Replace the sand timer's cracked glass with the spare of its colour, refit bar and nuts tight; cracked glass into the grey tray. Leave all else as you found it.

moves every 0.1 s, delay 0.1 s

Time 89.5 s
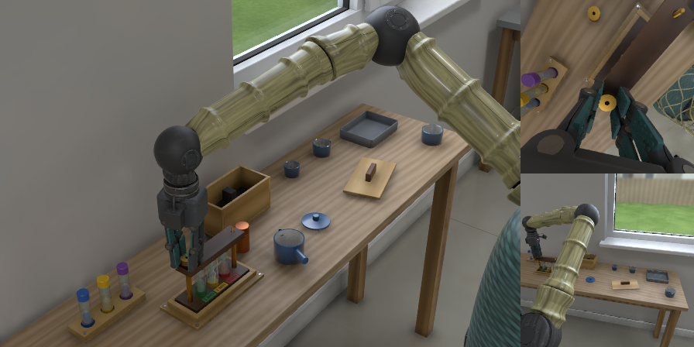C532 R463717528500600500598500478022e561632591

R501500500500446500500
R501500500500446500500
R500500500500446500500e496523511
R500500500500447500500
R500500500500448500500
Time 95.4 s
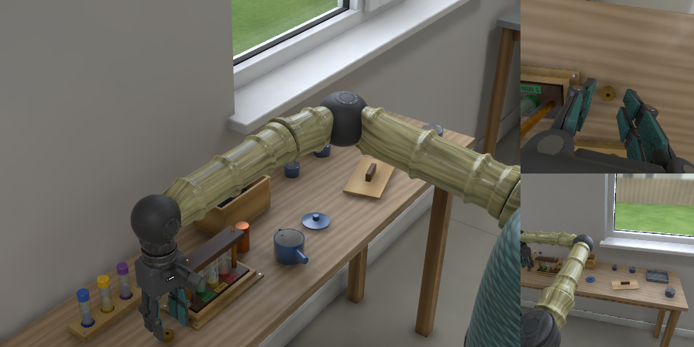C532 R453737508500600500422500437043e541675590

R502453503500528500503
R507459512500531500500
R513466522500533500500
R520480532499532500503
R523492539500530500505
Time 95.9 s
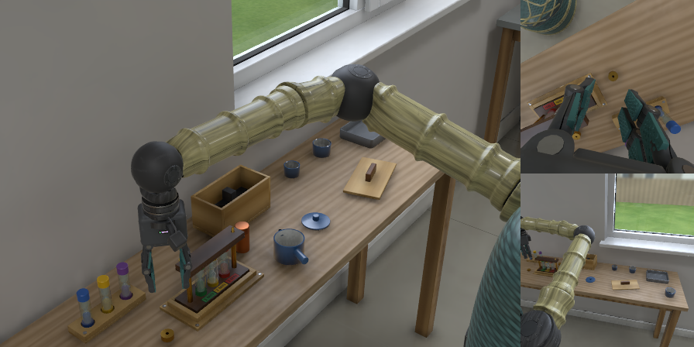C532 R455715512500600500402500482048e547661592

R524499542500528499500
R524500541500528500500e532498531
R523502539500527500500
R520505535500525499503
R513512523500520499500
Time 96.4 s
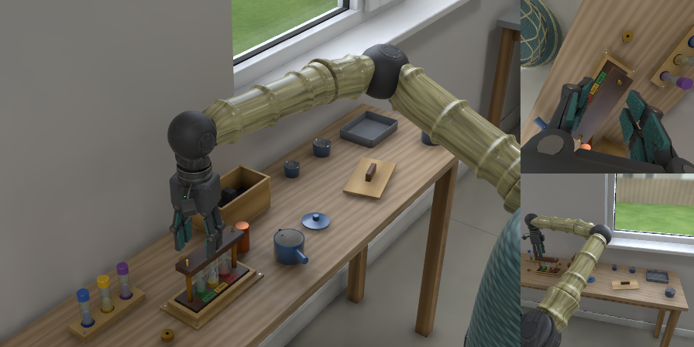C532 R469712535499600500409500542053e564657609

R507520510500514500500
R502520503500508500500
R500516501
R500508500
R500503499
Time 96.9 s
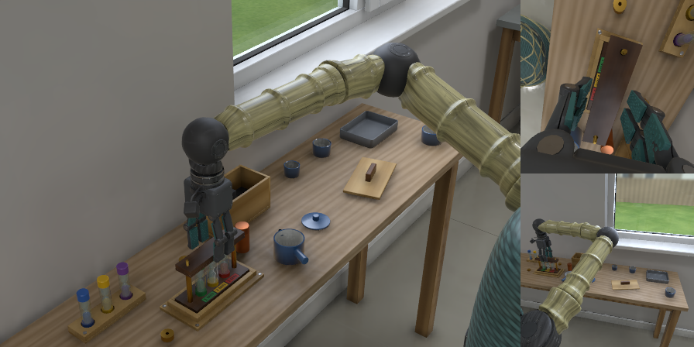C532 R473721542500600500422500562056e569660614

hold
hold
R500499500500500500478
hold
hold
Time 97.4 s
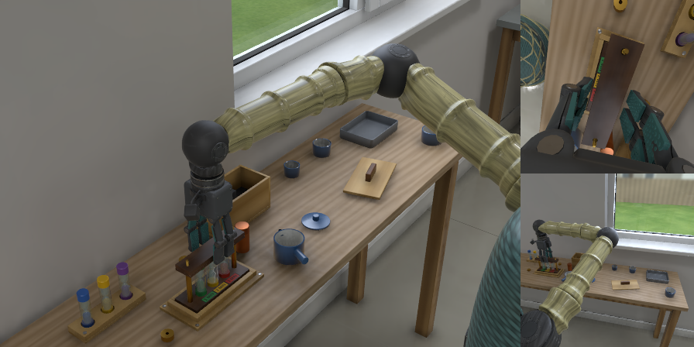C532 R473721542500600500422500562053e569660614

hold
R500499499
R500490499500500500493
R501479499500499500500
R505468496
R512465490e505484497
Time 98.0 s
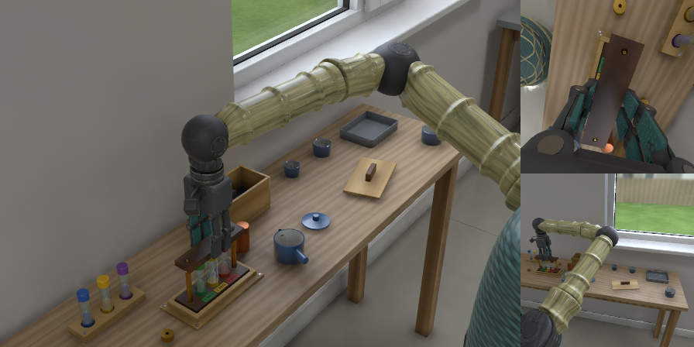C532 R473717542500600499421500562040e570658614

R525476479e507487500
R536492471e508490502
R539509469e506497503
R535524472e503505504
R521540482e497515504
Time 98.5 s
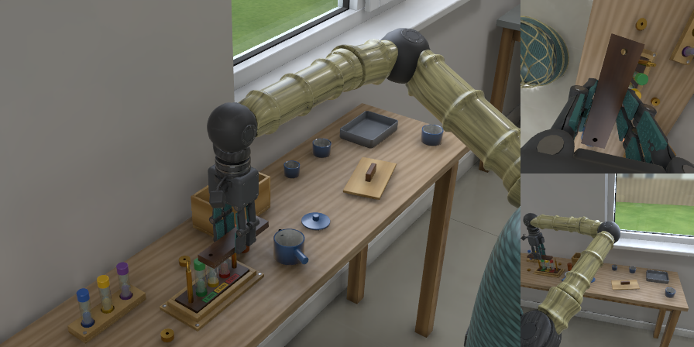C532 R488708530499600500421499561040e574652614

R510550492e493522504
R503553497e492525504
R501549499e493523503
R500543500e494522503
R500536500e495518502
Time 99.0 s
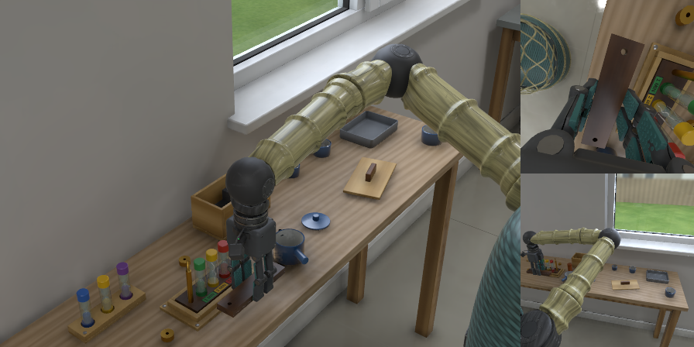C532 R494731525500600500421500561040e571662616

R500527500e496514501
R500518500
R501509499
hold
R500501500
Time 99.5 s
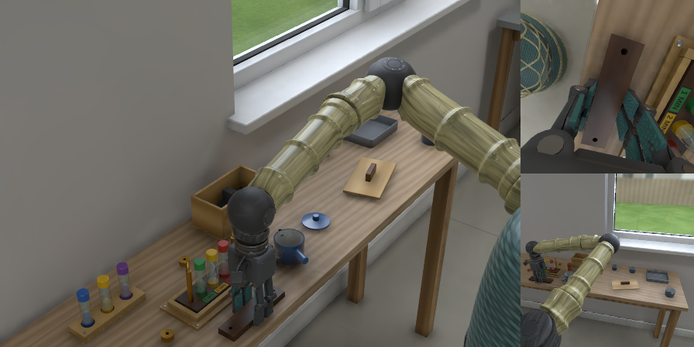C532 R494747525500600500421500561040e569669617

hold
R500500500
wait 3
R500500500500500500518
hold
hold
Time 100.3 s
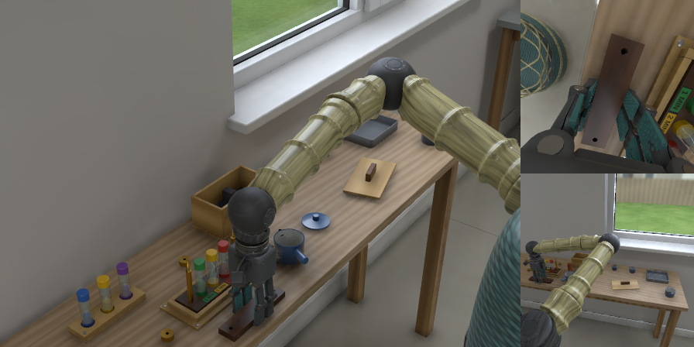C532 R494747525500600500421500561048e569669617

hold
R500499499
R500489499
R500477500499500501497
R500465500496500504500
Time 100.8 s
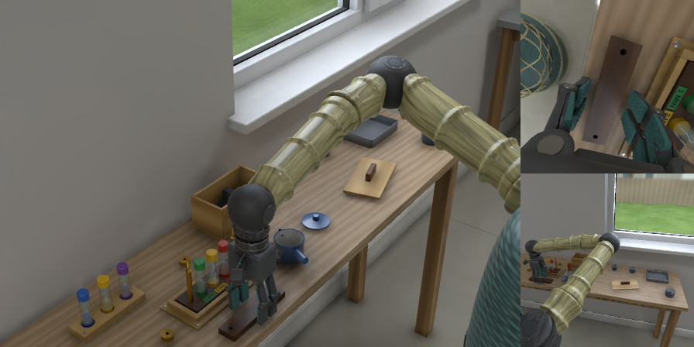C532 R494744525500600499421500561058e569668617

R500457499492500506496
R498452500489500508500e527495517
R497452501487500509495e528501518
R489457506486500510500e527507518
R480464513485500511497
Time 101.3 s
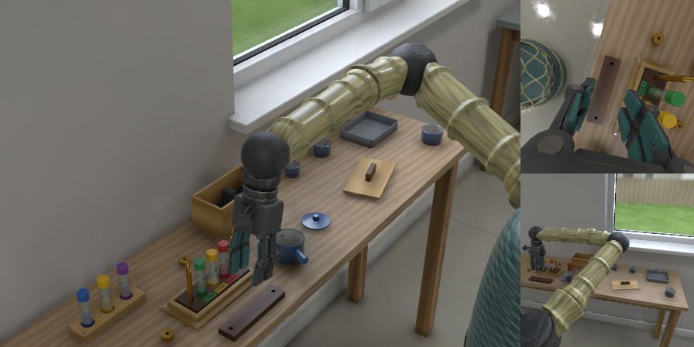C532 R493719526486597482421500561046e581663623

R471477521486500511500
R464490526487500511497
R463501526487501510500
R467509524487501509500
R478518516490500508500
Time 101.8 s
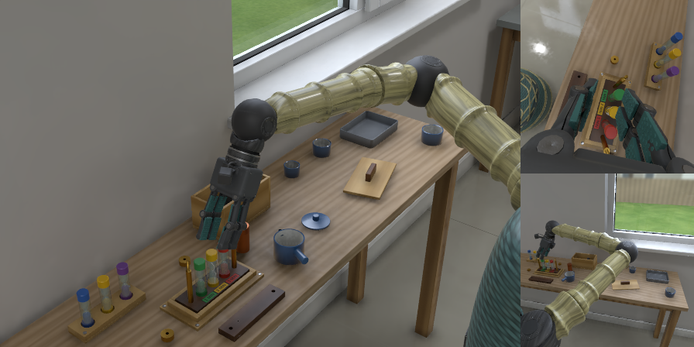C532 R476712537468585458421501562040e590674631

R491526506494500506500e507529507
R498526500497500503500e505522505
R500520499e502512502
R500511500e501506501
hold
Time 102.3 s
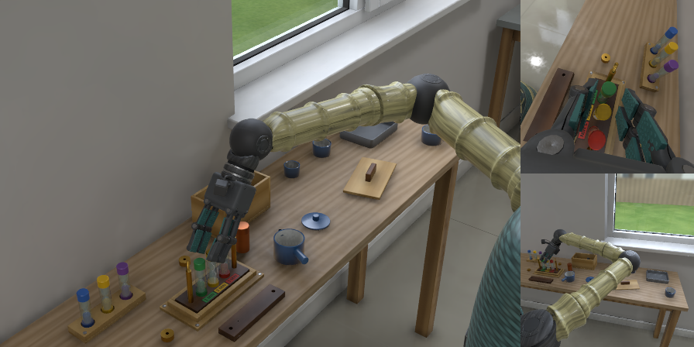C532 R472722540462579451421500561040e593687634

R500500500
hold
hold
R501500499
R501500499500500500480
hold
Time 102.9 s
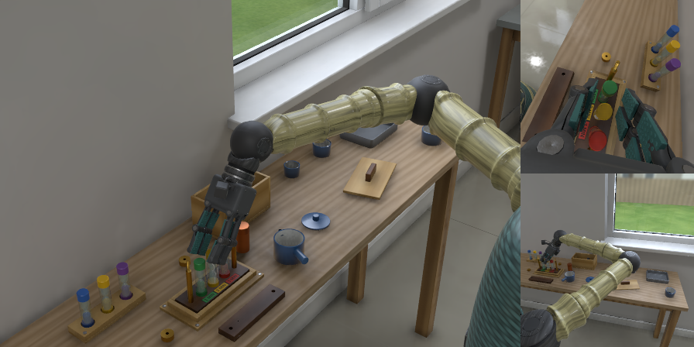C532 R472723540462579451421500562039e593687634

hold
hold
R500499499
R500491499500500500497
R500480499500501500497
R500466500500504500497
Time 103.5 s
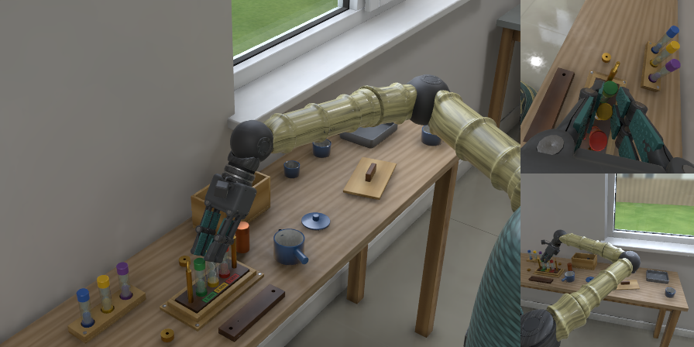C532 R472722540462579451421500562022e593687634

R500456500500507500500
R501448502501511500500
R503445504501514500500e508465497
R509450516500516500500e518471501
R517460531500518500500e532477507
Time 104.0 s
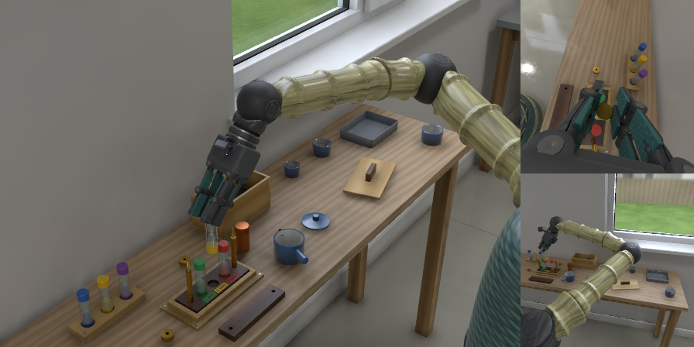C532 R473701541456579457430500572022e596672633

R523476542500517500500e541486511
R527489547500516500500e547497514
R528497550500515500500
R529500551500514500500
R529500551500514500500
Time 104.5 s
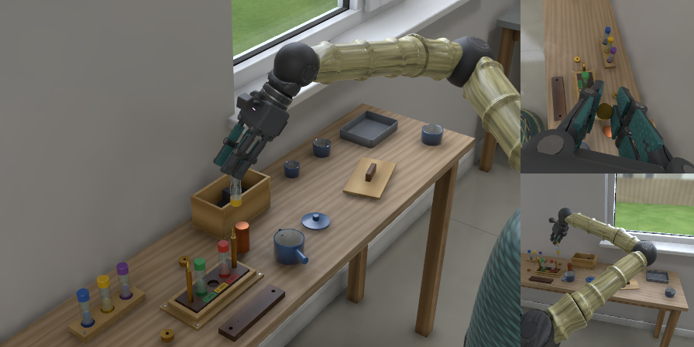C532 R486686564444579475459500591022e618666639

R529500550500514499500
R528499550500514499500e543509506
R528500550500514500500e541511504
R529501551501514500500e541509502
R529499550501514499500e539508501
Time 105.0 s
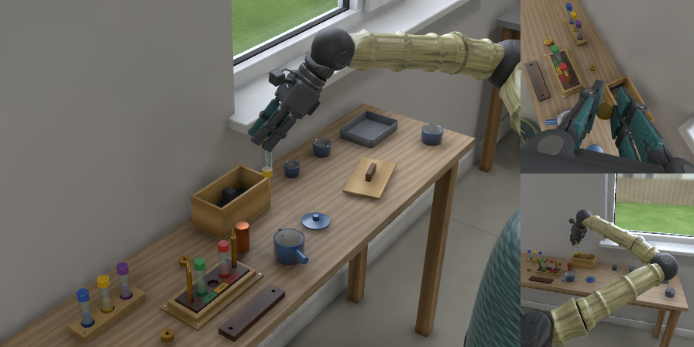C532 R501686592439579490484501599022e644670643

R528499549500514499500e536510500
R528500550500514500500
R529499551501514500500
R529499551501514499500
R529500550500514499500
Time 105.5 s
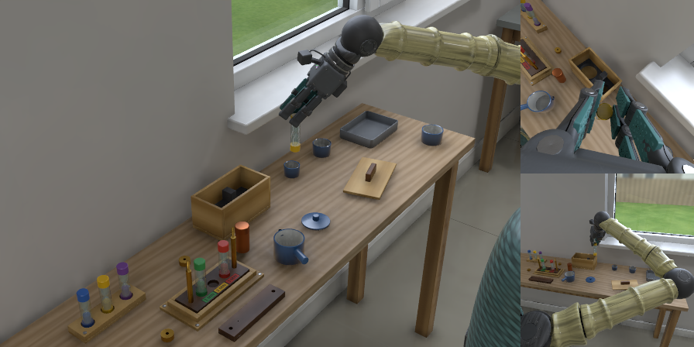C532 R518686620439579506511501599022e665675642

R529500549500514500500
R529499550501514500500
R528499550501515500500e521510496
R528500550500515499500e520510496
R529500550500514499500e518509496
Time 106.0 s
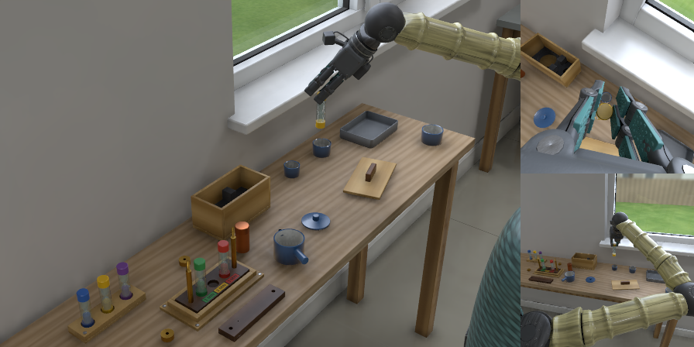C532 R534686648443579522537501593022e680680640

R529499549501514500500
R529499550501514500500
R529499550501515499500
R529500550500515499500
R528500550501514500500
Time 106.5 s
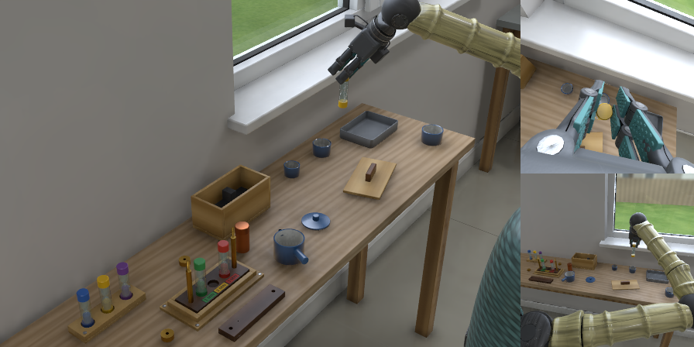C532 R549686673450579535558501582022e689684637

R529499550501514500500
R529501549501515500500
R528505548501516500500
R524518542501517500500
R519530533501517499500
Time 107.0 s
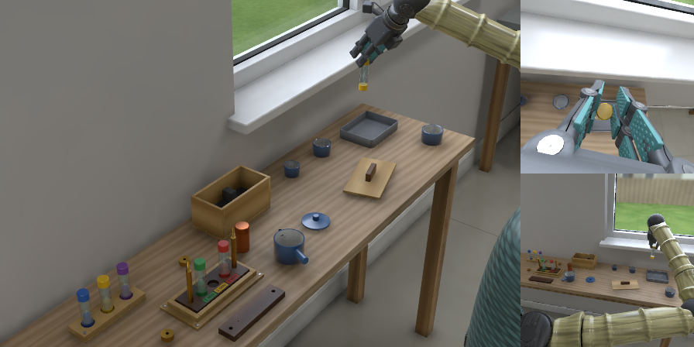C532 R567687704463579549580501560022e693686636

R511537521501515499500
R504537509501512500500
R500533501501510500500
R498525497501507500500
R498514496500504500500
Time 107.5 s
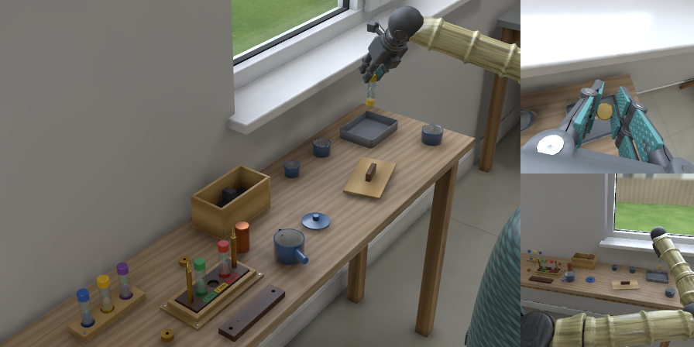C532 R574706715477579557593501537022e693689636

hold
hold
R498498497
hold
hold
